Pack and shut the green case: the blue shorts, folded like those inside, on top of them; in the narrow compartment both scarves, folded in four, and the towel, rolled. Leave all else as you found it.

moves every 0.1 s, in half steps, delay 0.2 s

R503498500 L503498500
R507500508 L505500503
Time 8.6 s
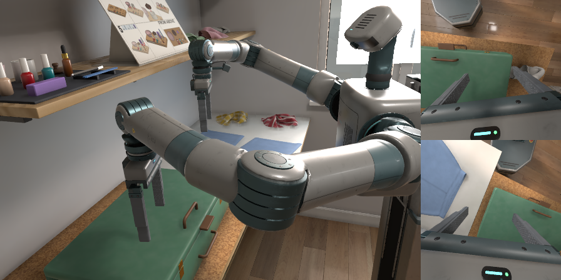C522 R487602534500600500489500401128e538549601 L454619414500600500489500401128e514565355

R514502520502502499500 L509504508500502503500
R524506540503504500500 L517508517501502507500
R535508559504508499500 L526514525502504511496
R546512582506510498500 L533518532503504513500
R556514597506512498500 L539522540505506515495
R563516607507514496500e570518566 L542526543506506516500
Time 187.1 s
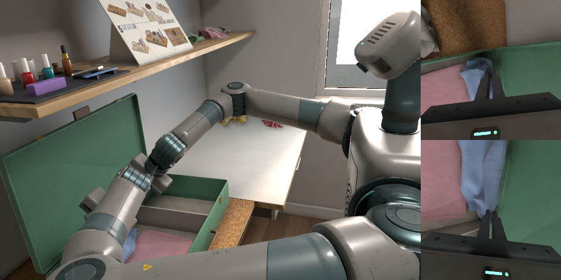C522 R422641469437575521429434524007e517575520 L405640421437575522429434525008e455584322

R557516480498500494500 L558518479496500493500
R557520480498500491500 L558520479496500493500
R557522480498500491500 L557522480498500491500e502504496
R555524482497500490500 L555524482497500490500
R554528483497502490500 L554526483497500490500
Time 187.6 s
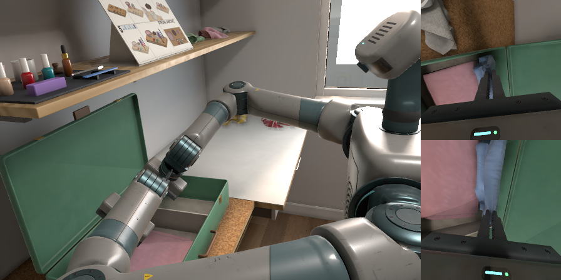C522 R434644465440577520427437525007e518575522 L417644417441578521427437526008e455585319

R554530483495500488500 L552530484495500488500
R552534484495500488500 L551534483495500488500
R551536483495500488500 L548536482495500488500
R549540484497500487500 L548538482495500488500
R547540484495500485500 L547540484495500485500
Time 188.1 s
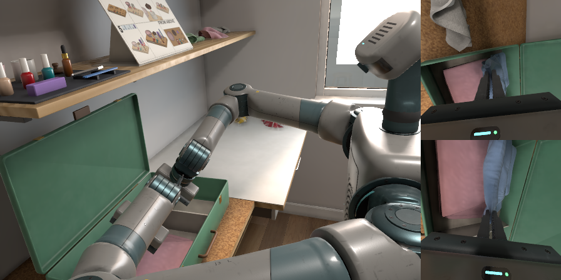C522 R444650462446582519423443526007e519577523 L428650414446582519422443527008e455587317

R545542485495500485500 L547542484495500485500
R544542486495500485500e497520497 L542542485495500485500
R541542486495500485500e499518498 L539542487494500487500e500516500
R535538489495500488500e497516497 L535540489494500487500
R528530489495500488500 L529532491495500488500
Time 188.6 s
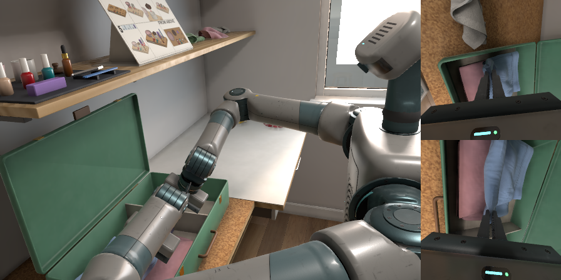C522 R453658459454587516418451528007e519581523 L436658411454587516418451529008e456591316

R520524493 L523524493
L515514495
R509506498
hold
R504500499
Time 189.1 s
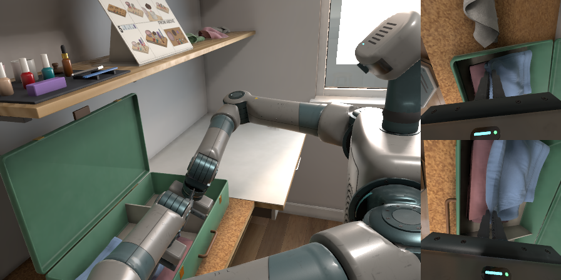C522 R458664457459590514414457529007e518583523 L441664409460591514414458530008e456593316

hold
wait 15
R504504499497500497500 L504504499499500498500
R507510499498500494500 L507510499498500494500
R513520500495502491500 L513520500497500490500
R517528498495502488500 L517528498495500488500
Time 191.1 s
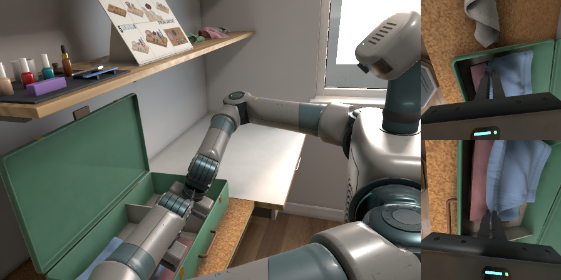C522 R458665457460591514414458529007e519584523 L442665409460591514414458530008e456593316

R520534499494500487500 L520534499494500487500
R520534499494500487500 L520536499494500487500
R517530498495500488500 L517530498495500488500
R514524498497500490500 L514524498498500491500
L511516498
